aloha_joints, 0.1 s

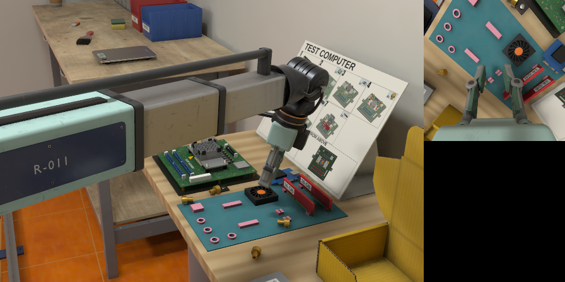R joints -23 86 146 146 13 -95 -113, 688 327 91, -23 15 -96, 69 72 -5, 31. Torso joints 695. Base. Camera 205 -542 628, 34 84 -42, 93 -38 -1
[-0.402, 1.500, 0.146, 0.146, 0.228, -1.652, -1.967, 0.33, 0.695, 0.000, 0.000, 0.000]

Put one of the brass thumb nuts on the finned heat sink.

[-0.321, 1.464, 0.145, 0.145, 0.250, -1.672, -2.221, 0.33, 0.695, 0.000, 0.000, 0.000]
